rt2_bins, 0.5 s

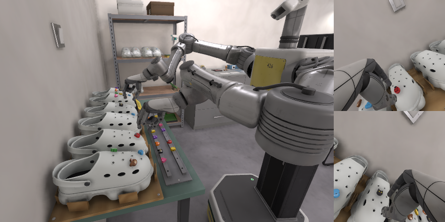R 762 -133 151, 29 -7 -95, 96 3 29, 16, tips 15 28 134, 16 73 135, 7 47 80, -11 43 71. L 650 184 136, 44 -3 -90, -88 -24 -42, 12, tips 15 -30 134, 16 -71 135, 7 -47 79, -11 -44 71. Camera 586 733 430, -3 -92 -39, -100 3 -1

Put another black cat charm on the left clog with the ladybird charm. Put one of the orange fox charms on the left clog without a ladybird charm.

0 85 108 96 140 158 75 217 128 128 128 128 128 128 128 128 128 128 128 128 97 116 95 132 181 129 219 128 128 128 128 128 128 128 127 129 128 128 128
